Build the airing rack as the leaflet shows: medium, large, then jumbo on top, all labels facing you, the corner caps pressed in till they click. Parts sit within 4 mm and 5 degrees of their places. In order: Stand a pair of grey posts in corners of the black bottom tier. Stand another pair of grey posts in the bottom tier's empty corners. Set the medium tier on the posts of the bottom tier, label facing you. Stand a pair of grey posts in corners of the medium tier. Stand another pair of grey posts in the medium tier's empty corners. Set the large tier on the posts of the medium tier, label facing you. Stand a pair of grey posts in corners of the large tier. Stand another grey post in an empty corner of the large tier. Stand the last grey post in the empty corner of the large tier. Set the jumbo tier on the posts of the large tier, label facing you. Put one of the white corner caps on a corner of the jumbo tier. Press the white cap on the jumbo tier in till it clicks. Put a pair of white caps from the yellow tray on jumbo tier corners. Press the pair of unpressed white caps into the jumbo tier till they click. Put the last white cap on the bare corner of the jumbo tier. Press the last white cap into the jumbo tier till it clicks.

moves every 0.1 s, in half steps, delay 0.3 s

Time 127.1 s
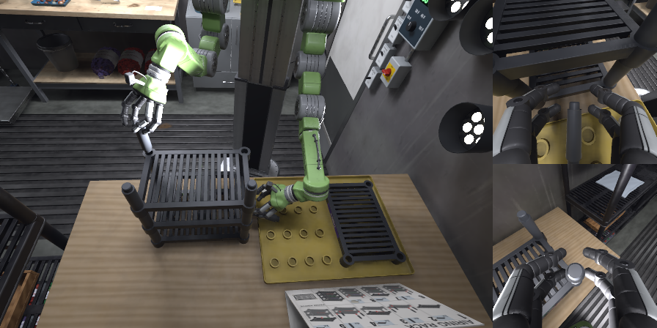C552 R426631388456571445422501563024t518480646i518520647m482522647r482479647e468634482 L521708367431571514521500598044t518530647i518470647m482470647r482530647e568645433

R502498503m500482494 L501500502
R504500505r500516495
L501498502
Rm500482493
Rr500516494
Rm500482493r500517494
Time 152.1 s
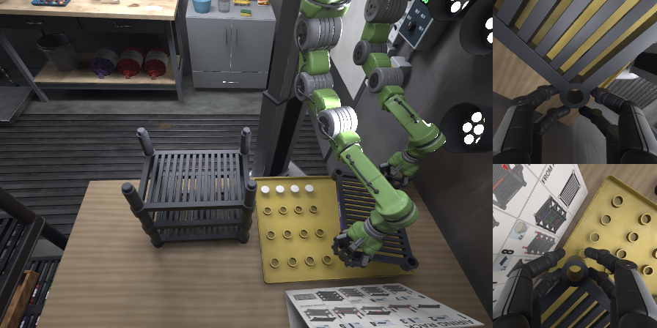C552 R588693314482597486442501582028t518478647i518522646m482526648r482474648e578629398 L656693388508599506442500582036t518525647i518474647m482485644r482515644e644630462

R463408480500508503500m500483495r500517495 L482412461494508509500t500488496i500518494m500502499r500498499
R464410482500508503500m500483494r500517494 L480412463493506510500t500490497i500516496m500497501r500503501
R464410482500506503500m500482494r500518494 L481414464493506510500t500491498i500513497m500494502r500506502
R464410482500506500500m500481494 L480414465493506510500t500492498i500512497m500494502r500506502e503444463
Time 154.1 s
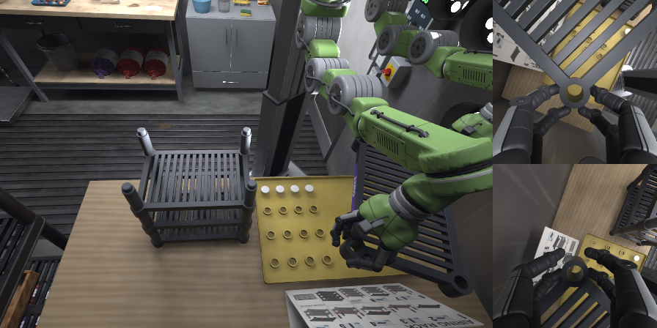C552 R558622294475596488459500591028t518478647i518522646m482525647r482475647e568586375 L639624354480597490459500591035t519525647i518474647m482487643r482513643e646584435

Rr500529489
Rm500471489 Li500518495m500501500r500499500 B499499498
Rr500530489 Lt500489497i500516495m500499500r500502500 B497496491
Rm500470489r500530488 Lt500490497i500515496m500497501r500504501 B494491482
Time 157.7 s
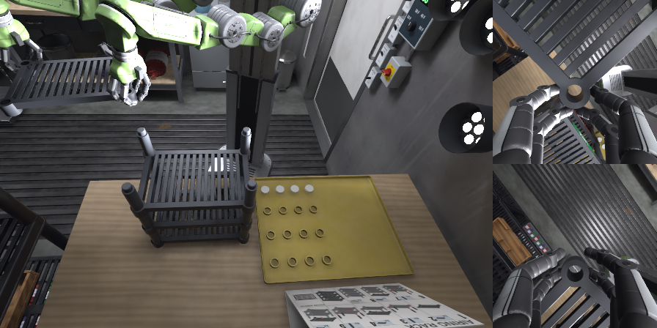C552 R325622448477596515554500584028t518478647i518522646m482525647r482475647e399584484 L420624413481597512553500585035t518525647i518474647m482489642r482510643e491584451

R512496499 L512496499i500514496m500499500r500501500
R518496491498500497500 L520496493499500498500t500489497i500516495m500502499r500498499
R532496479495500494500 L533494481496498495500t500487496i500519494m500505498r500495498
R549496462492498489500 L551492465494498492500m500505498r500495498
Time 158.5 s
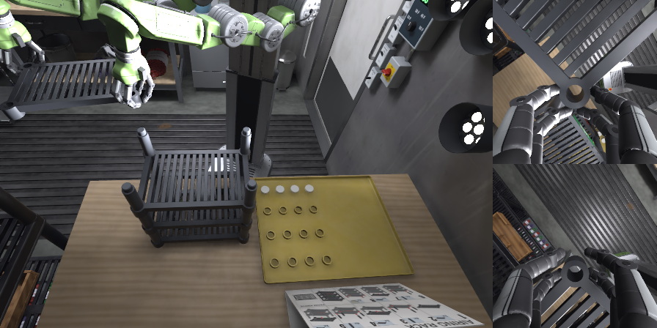C552 R330622443481598511553500585028t518478647i518522646m482525647r482475647e401583482 L425623408485598509553500585035t518525647i518474647m482489642r482510642e494583449

R568498448488500484500 L569492449492500489500t500489497i500515495m500497501r500503501e514496475
R568496448488498484500 L569492449492500489500t500490497i500514496m500497501r500504501e514498475
R569496449490500483500 L569492449491500487500t500491498i500513497m500496502r500504502
R572496450491500484500 L571492448491500487500m500497501r500503501
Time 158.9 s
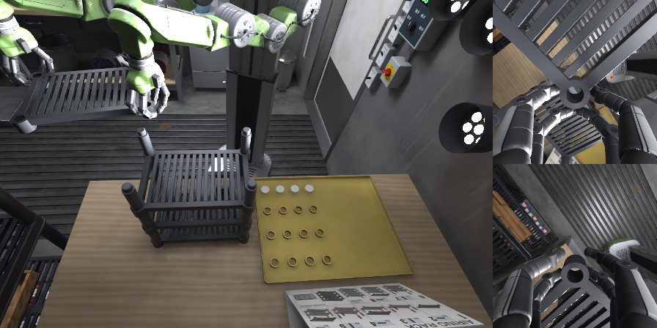C552 R344622429492600505553500585028t518478647i518522646m482525647r482475647e404580478 L440622395493600504552500585035t518525647i518474647m482490642r482510642e498581445

R575498450491500484500 L574494448492500486500t500490497i500514496m500499500r500501500
R575498450489500485500 L572494450493500488500t500491497i500513496m500499500
R574498453488502484500 L572496450492500489500r500501500
R575500457490502483500 L572496450491502487500
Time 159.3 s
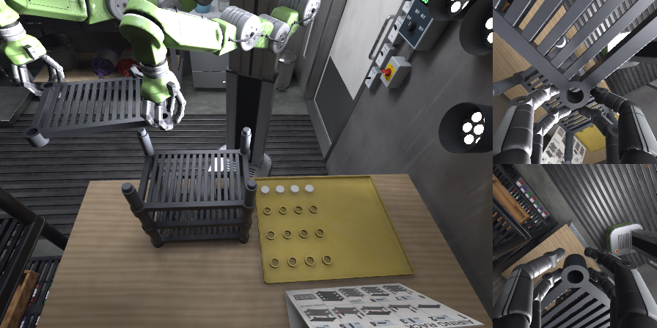C552 R358622417504600497552500585028t518478647i518522646m482525647r482475647e407580473 L454621383502600498552500585036t518525647i518474647m482486644r482514644e502581440

R575500460491502484500 L572496452491502487500t500490497i500515496m500501500r500499500
R577500463491502487500 L573496454491504487500t500488497i500517495m500503499r500496499
R581500465491504487500e526522488 L573498454491504487500m500504499
R585502470492506489500e515510494 L574498456491504487500m500502499r500498499e520508480
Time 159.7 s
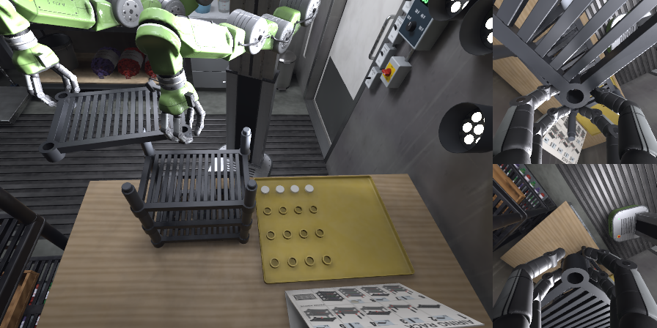C552 R374622405515598490553500585028t518478647i518522646m482525647r482475647e411583470 L469621370512599493553500585036t518525647i518474647m482486644r482514644e507581435

R587502476492506489500e516502495 L575500457491506487500t500490497i500515496m500499500r500501500e521512482
R588506485493508490500 L575504460491508487500t500491497i500513496m500497501r500503501
R591508493494510492500 L574504463488510487500t500492498i500512497m500496502r500504502
R592508497495510494500 L574504466488512487500m500497501
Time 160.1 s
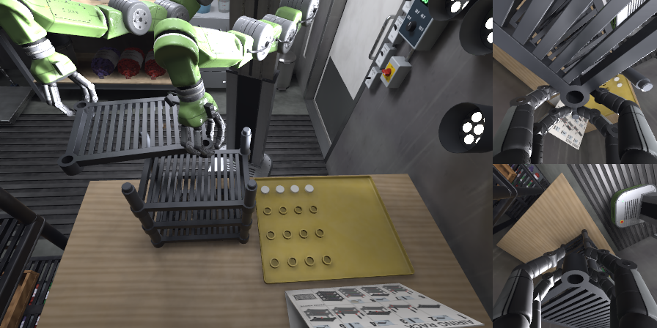C552 R390623396523596484556500583028t518478647i518522646m482525647r482475647e418587467 L484621359521597486555500583035t518525647i518474647m482489643r482511643e511583431

R590508498495510494500 L571508468489512488500t500491497i500513496m500499500r500501500
R586510499495510494500 L566510469490510490500
R576512499496508495500 L560512473490508490500
R557512500499506496500 L544510482491506492500t500490497i500514496m500502499r500498499
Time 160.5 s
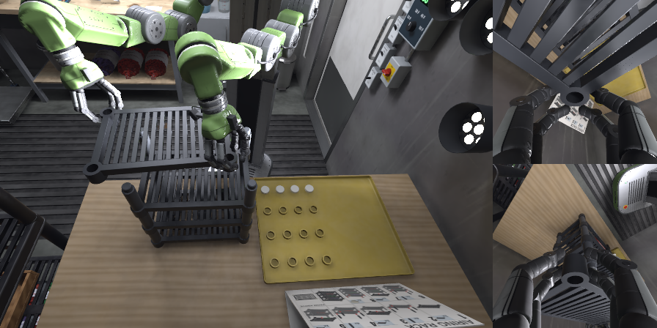C552 R408625393527594478561501579028t518478647i518522646m482525647r482475647e427596470 L499622349529593478561500579036t518526647i518474647m482485644r482515644e516590428

R536508501499504496500 L526508491494504495500t500487496i500517494m500505498r500496498
R517504503 L510506497t500486496i500519494m500506498r500494498
R508502504 L502504503499502498500r500496499
R504498505499500498500 Lt500487496i500518495m500501500r500498500
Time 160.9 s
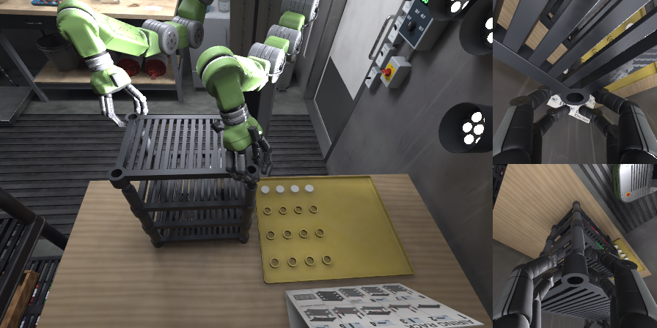C552 R424628392527593475566501575028t518478647i518522646m482525647r482475647e435606471 L512624343534589470566500575036t518526647i518474647m482486644r482514643e521599426

Lt500488496i501517495m500499501r500501501
Lt500489497i501515496m500497501r500503501
Lt500490497i501514496m500496501r500504501
R502496503 Li501513496m500496501r500504501
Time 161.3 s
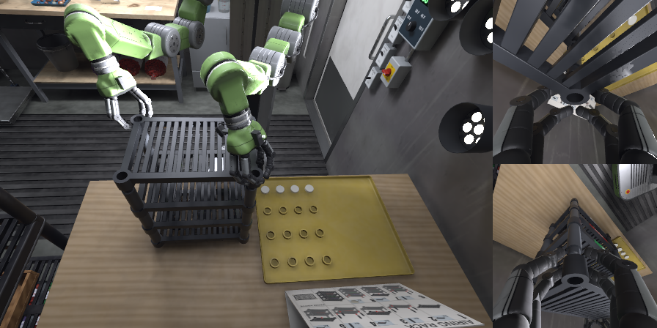C552 R426630392528592474567501574028t518478647i518522646m482525647r482475647e436608471 L513626341534589469567500574035t518525647i518474647m482491642r482509642e522601426

hold
L499496506t500489497i501516496m500501500r500499500
Lt500488496i501518495m500503499r500497499
R501498504 Lm500504499r500496499
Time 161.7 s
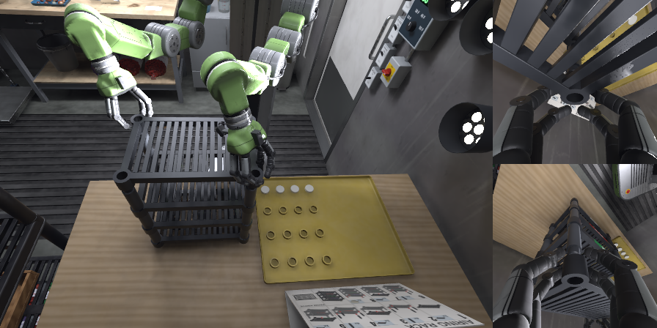C552 R426629392528592474567501574028t518478647i518522646m482525647r482475647e436608471 L514626341534589469567500574036t518525647i518474647m482487643r482513643e522601426

R498500507 L496500508
R494506509 L493504510i501517495m500501500r500499500
R496510508 L494508509t500489497i501516496m500498501r500502501
R501514504 L498512507t500490497i501514496m500497501r500503501
R502516503 L501514504i501514496m500497501r500503501
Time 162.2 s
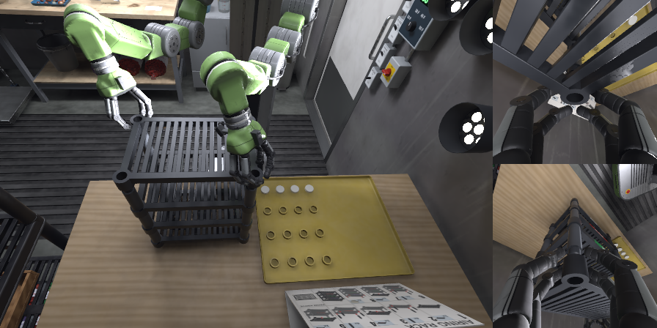C552 R426630392528592474567501574028t518478647i518522646m482525647r482475647e436608471 L513626341534589469567500574035t518525647i518474647m482490642r482510642e522601426

R504514505t500496500i500503500m500465483r500535483 L501514504t500494498i500509497m500499500r500501500
R504512505 L502514506t500498500i500502500m500501500r500499500
R502510503 L502510506t500501500i500499500
Lt500501500i500498500m500500499r500500499
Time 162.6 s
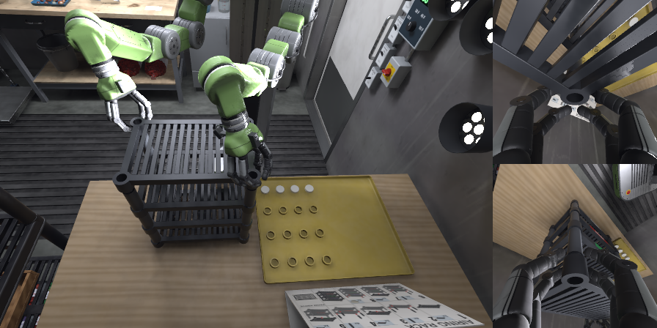C552 R425633392528592474567501574028t518478647i518522646m482525647r482475647e436610472 L512629342534588469567500574036t518526647i518474647m482488643r482512643e521603427

Rm500466484r500534484 L501500504t500501500m500499500r500501500
R501498504 Lm500498500r500502500
Rm500467484
Lt500500499i500501500
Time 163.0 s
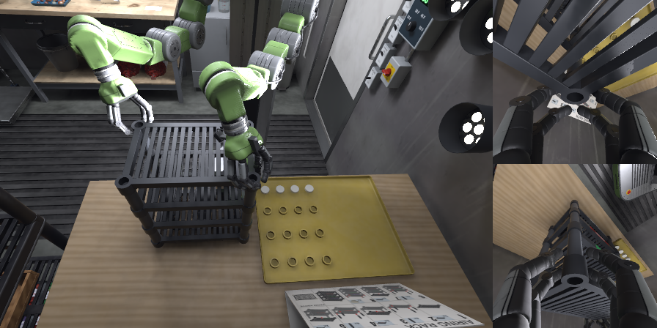C552 R425636392528592474567500574035t518474647i518525646m482525647r482475647e436612472 L512631342534588469567500574039t518528647i518472647m482488643r482512643e521604427

Rr500534484 Li500502500
L500498507
Rm500467485r500533484
Lt500499500
Rr500533485 L502498506i500502500
Rm500468485
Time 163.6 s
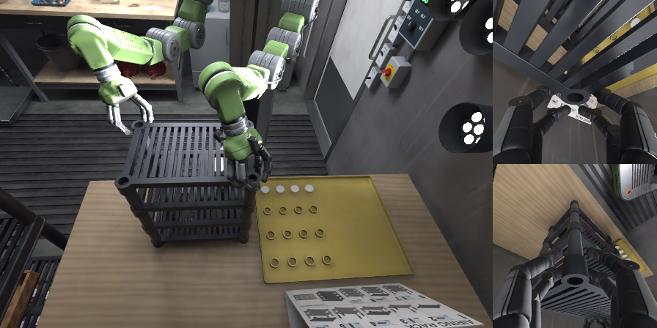C552 R425636392528592474567500574035t518474647i518525646m482525646r482475647e436612472 L512631342534588469567500574040t518529646i518472647m482486643r482513643e521604427

Rt500499500i500501500m500469485r500532485 Lt501500500i500501500m500499500r500501500
Rt500494500i500507500m500474488r500526488 Lt501507500i500495500m500487502r500513502
Rt500488500i500512500m500481490r500520490 Lt501514500i500488499m500479503r500521503
Rt500488500i500512500m500484492r500516492 Lt500516500i500485499m500479503r500522503
Rm500487493r500514493 Lt500507500i500492500m500485502
Rm500489495r500511495 Lt499499500r500508501
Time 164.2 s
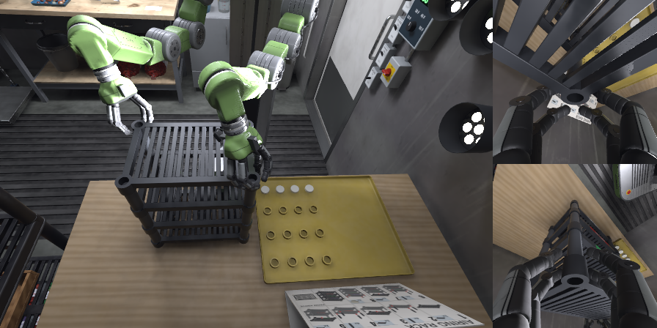C552 R425636392528592474567500574038t518473647i518527647m482525646r482475646e436612472 L512631342534588469567500574042t519530647i518472647m482484644r482516644e521605427

Ri500502500m500491497r500509497 Li500501500m500496500
Rm500493498r500506498 Lt500497500r500502500
Rm500495499r500504499
Rm500498500r500502500 Lt500499500
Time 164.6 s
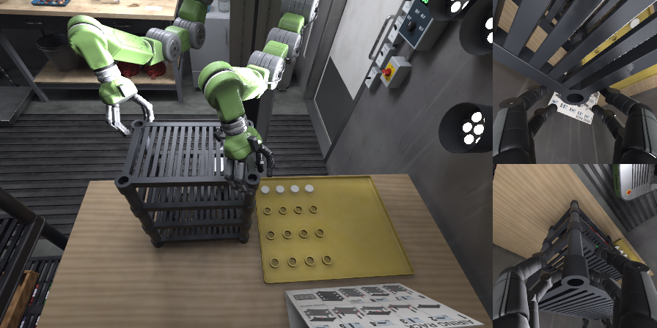C552 R425636392528592474567500574061t518461647i518538647m482526644r482475644e436613472 L512631342534588469567500574066t519542647i518460647m482463647r482537647e521605427

Rm500500501r500500501
Rm500502501r500498501
Rm500504502r500496501
Rm500506502r500494501
Rm500509502r500491502
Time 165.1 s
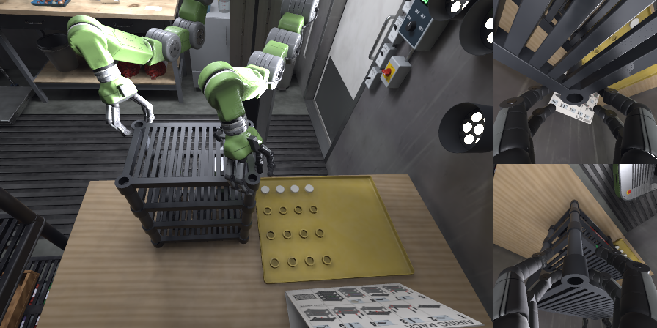C552 R425636392528592474567500574062t518461647i518539647m482527644r482473644e436613472 L512631342534588469567500574062t518539647i518461647m482461647r482539647e521605427

R502500503m500508501r500492501
Rr500494501
hold
hold
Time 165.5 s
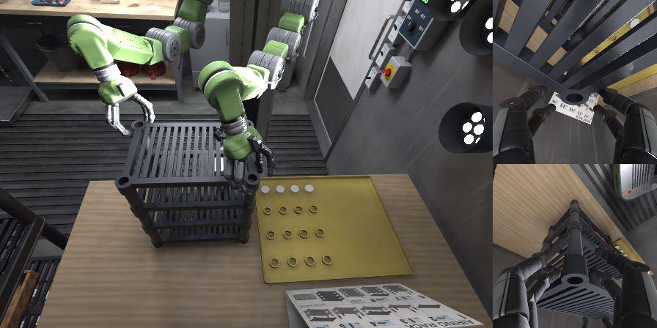C552 R425636392528592474567501574062t518461647i518539647m482533647r482467646e436613472 L512631342534588469567500574062t518539647i518461647m482461647r482539647e521605427

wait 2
R501498504
hold
R501500504
hold
R501498504
hold
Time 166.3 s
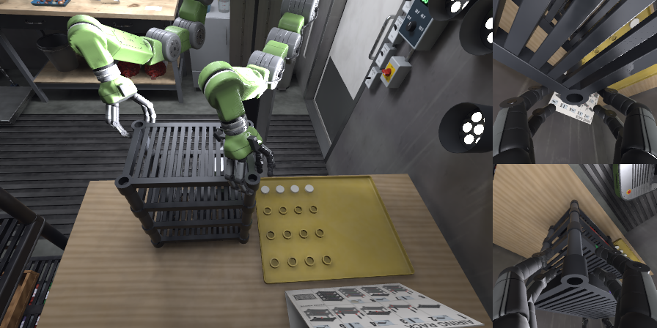C552 R425636392528592474567500574062t518461647i518539647m482538647r482461647e436613472 L512631342534588469567500574062t518539647i518461647m482461647r482539647e521605427

R502486503498500501500 L502490503
R502470503497500502500 L502478503498498501500
R502456503493496510500 L502464503499494506500
R504450505486492518500 L502454503501490512500
R512458506482488523500 L502452503501486519500
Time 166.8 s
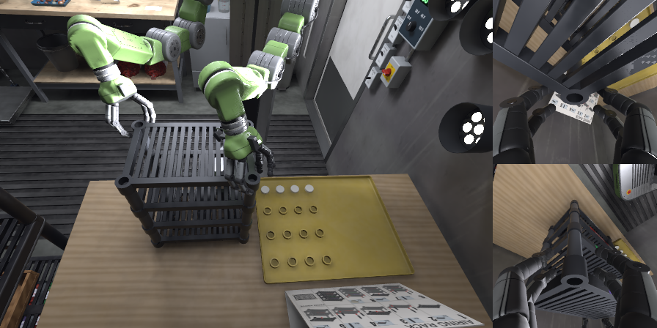C552 R425635393528592473567501574062t518461647i518539647m482538647r482461647e436612473 L512631342535588469567500574062t518539647i518461647m482461647r482539647e521604427

R523472508483486525500t500501500i500499500m500499500r500501500 L502460503499484523500t500499500i500501500m500501500r500499500
R547486513488480524500t500505500i500495500m500495500r500505500 L510476503499482526500t500495500i500505500m500505500r500495500
R571492515492472523500 L518492501500480527500
R587496518495468521500t500502500i500499500m500499500r500501500 L528510501502480526500t500495500i500505500m500505500r500495500e535508490
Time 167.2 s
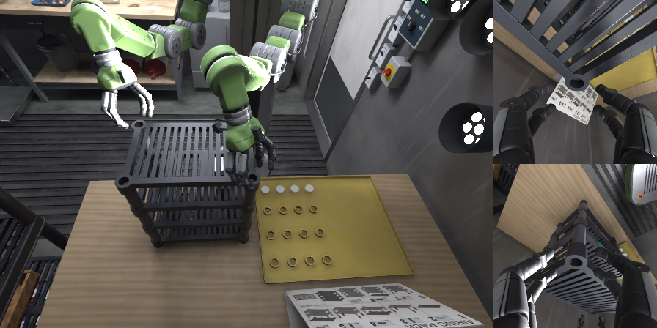C552 R425626393519592466562515577062t518461647i518539647m482538647r482461647e438611474 L512622342529591471562505579062t518539647i518461647m482461647r482539647e522596426

R597500521497468520500t500509498i500488498m500488497r500512497 L538524502503480525500t500495499i500507499m500507499r500493499e540522490
R601502523499468518500t500501500i500499500m500499500r500501500e552504524 L547538503505480524500t500499500i500501500m500501500r500499500e543534491
R602500524499466518500t500501500i500499500e551500522 L554546503505480524500i500501500e548540495
R605502525497466517500m500504501r500496501e550502521 L560556503503480525500i500499500r500502500e552546499
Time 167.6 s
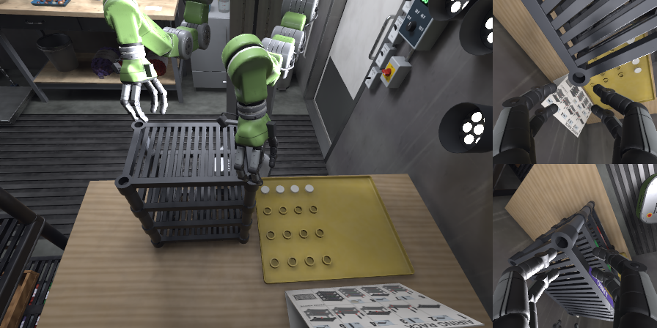C552 R438624395511592462543530585054t518465647i518535647m482535647r482465647e448614478 L514620342516595474548516587053t518534647i518465647m482465647r482535647e528594424

R608504525497466517500t500499500 L561562505503480525500i500499500m500499500e555550504
R608504525497466517500 L562566507504480522500e555552507
R608504525496466515500 L563568508504480522500e553550511
R608504525496466515500 L561568515504480522500
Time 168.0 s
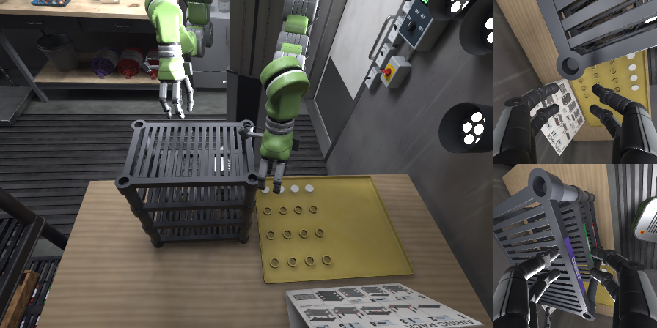C552 R460625400507592462516536592048t518468646i518532646m482533647r482467647e460615484 L525631342502598479531520593049t518533647i518468646m482467647r482533647e539603424

R608504525495468516500 L555568521502480523500
R605508525495468516500 L550570528503480525500
R601508523493466515500 L548570535503480525500
R596510519493466515500 L544570540503480525500
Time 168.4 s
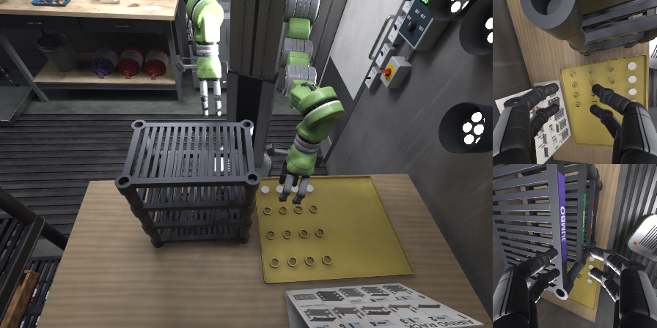C552 R484626405505592461488539591049t518467646i518532646m482533647r482467647e470616489 L538645343488597481513521597050t518533647i518467646m482467647r482533646e550614427

R592512517492466516500 L539570546502480523500
R587514513492466516500 L534570550502480523500
R580514511492468516500 L531568552503480525500
R572516507490468517500 L530568558503480525500
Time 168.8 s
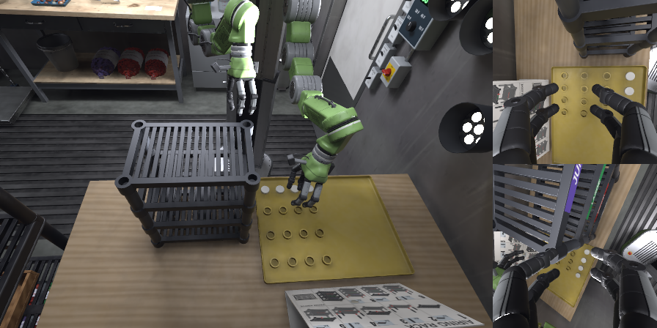C552 R506628409503591458462540583049t518467646i518532646m482533647r482467647e480618492 L548661349474594480494520598050t518533647i518467646m482467647r482533646e560627435

R564518503490468520500 L527566560501480524500
R556522499490468520500 L523566562501480524500
R546524496490470520500e513506501 L522566563501482524500e509558573
R536526491488472521500e517518503 L520564565498482524500e506536538
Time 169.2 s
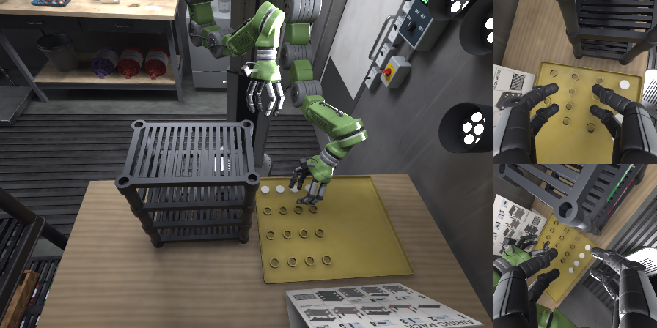C552 R524631410502588453438538568049t518467646i518532646m482533647r482467647e488619494 L555676360460589476476515596050t518533647i518467646m482467647r482533646e565641448

R525528487487472522500 L519564566498480524500
R513528481485472521500 L518564569495478524500
R503534478487474522500 L518570569495478524500
R498542477485474523500 L517566564495480524500
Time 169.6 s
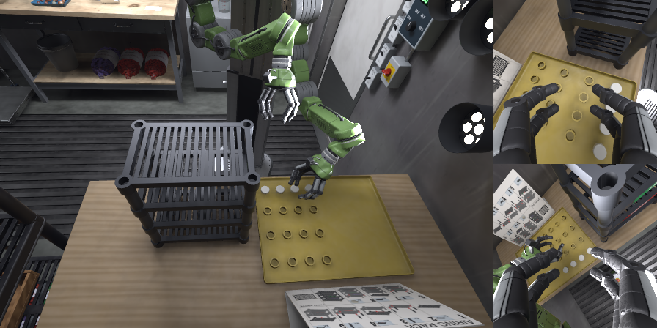C552 R535637409499585447419530550049t518467646i518532646m482533647r482467647e493621495 L560690373449580470461509592050t518533647i518467646m482467647r482533646e567652464

R495554476482474523500 L517568564494480522500
R493570478481474521500e493526510 L516560555494482519500e482532553
R493584478481474519500e478554524 L512550543493484515500e491520524
R493598483481474514500 L507536530495488511500
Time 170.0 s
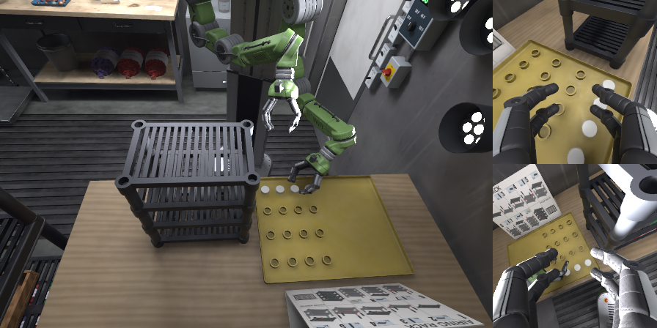C552 R536644403497579438406519529049t518467646i518532646m482533647r482467647e493627496 L564704387441569458446504584050t518533647i518467646m482467647r482533646e565659481

R495606486482478513500 L503524518
R496610491484482509500 L500514510500496503500
R497610492488484507500 L501506504498498501500
R494612495491486504500
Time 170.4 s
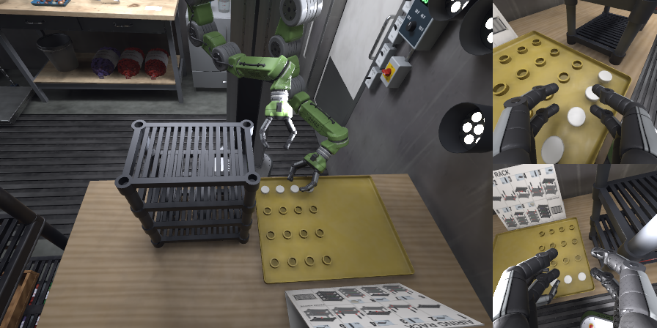C552 R536662397499570428401508509049t518467646i518532646m482533647r482467647e489638500 L567715395439560448436500577050t518533647i518467646m482467647r482533646e562663490

R495610496491488502500 L500498503
R496612498491490502500
R497610500493492500500
R497598502496494501500
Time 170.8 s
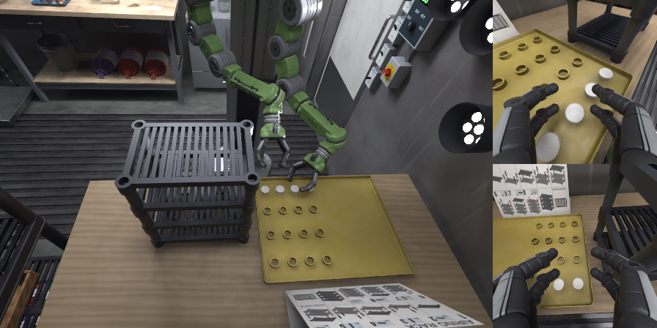C552 R535685395504563423400501496049t518467646i518532646m482533647r482467647e485648504 L567717396439559447435500576050t518533647i518467646m482467647r482533646e561664491

R498580504497494500500
R498554504
R497532502
R498514501
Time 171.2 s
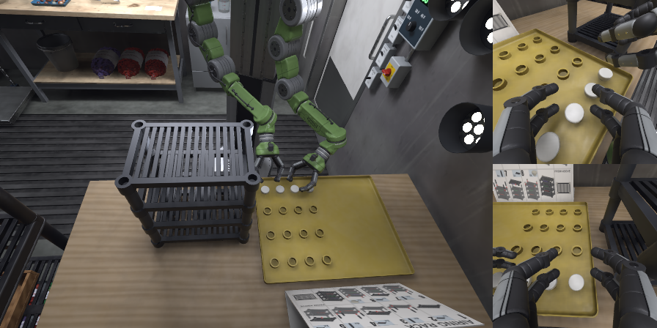C552 R535708394508560420400500490049t518467646i518532646m482533647r482467647e484654504 L567717397439559447435500576050t518533647i518467646m482467647r482533646e561664491

hold
hold
hold
hold
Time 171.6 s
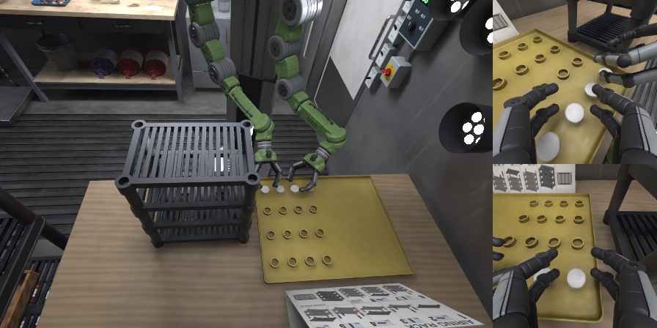C552 R535717394509559420401500489049t518467646i518532646m482533647r482467647e485655503 L567717396439559447435500576050t518533647i518467646m482467647r482533646e561664491

R497498502 L498498501
R496498501498500501500 L496498501
L496498501
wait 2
R498508501 L498508501
